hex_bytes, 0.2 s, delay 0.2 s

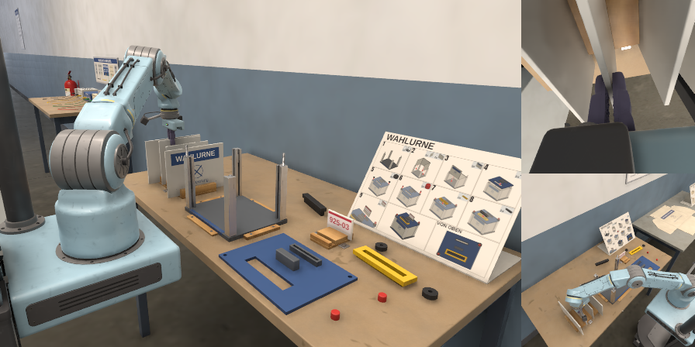R -331 319 1371, 0 100 -1, 59 0 -80, 5. Camera 1297, 0 31 95, 100 -1 0

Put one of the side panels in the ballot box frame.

7A58005F0800800800FFF
